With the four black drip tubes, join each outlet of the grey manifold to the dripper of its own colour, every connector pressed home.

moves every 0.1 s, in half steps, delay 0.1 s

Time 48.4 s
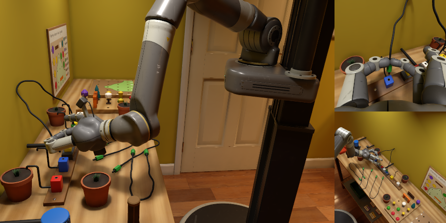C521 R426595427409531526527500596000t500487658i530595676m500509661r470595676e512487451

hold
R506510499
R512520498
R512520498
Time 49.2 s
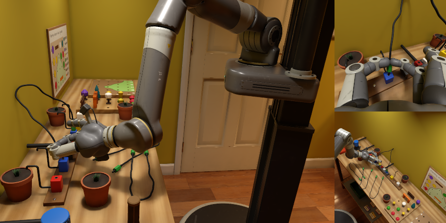C521 R428600426409531526527500596000t500487658i530595676m500509661r470595676e511490449

R503512501
R507508501
R512506498500500500500
R517508497
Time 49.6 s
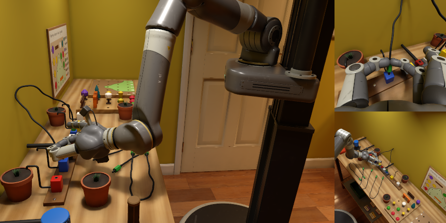C521 R428600426409531526527500596000t500487658i530595676m500509661r470595676e511491448

R522508494
R527508494t500526480m500462465
R530510492
R526512493
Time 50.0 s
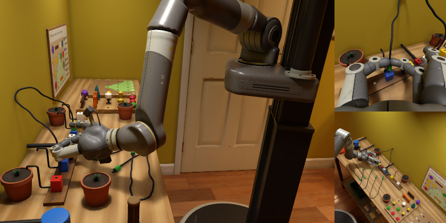C521 R430600426408530526528500596000t500487659i530595676m500508662r470595676e512491447

Rt500527479m500461464e498504501
hold
hold
Rt500527478m500460463
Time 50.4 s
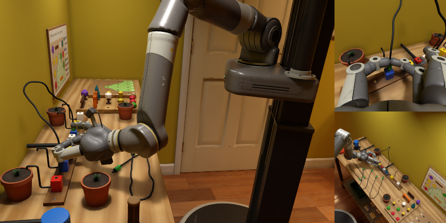C521 R431600426408529526528500596000t500488660i530595676m500509663r470595676e512492447

R518512495
R520518495
R524526494
R520532495t500528477m500459461
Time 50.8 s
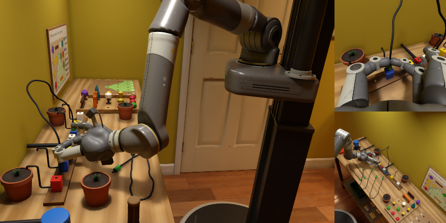C521 R431600425408528526527500596000t500488660i530595676m500509663r470595676e512492446

R517534497
R513528499
R513526499
R513518499
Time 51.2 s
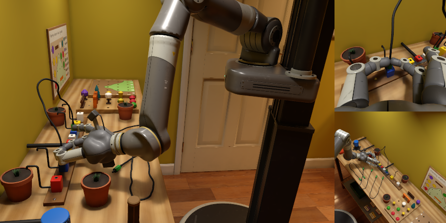C521 R432602425408528526527501596000t500488660i530595676m500509663r470595676e513493445

R513508499
R513504499
R513500499
R513502499
